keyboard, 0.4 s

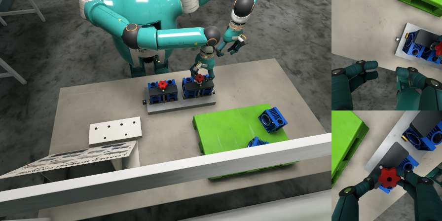R 166 652 561, 0 100 0, -79 1 61, 33, tips 0 -24 144, 12 25 146, -12 25 146. L 294 600 670, 0 100 0, -91 0 -42, 33, tips 0 26 129, 12 -25 131, -12 -24 130. Base. Camera 822, -1 87 50, 100 1 0

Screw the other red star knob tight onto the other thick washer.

R> d1 f5 w1 x15 L> x1
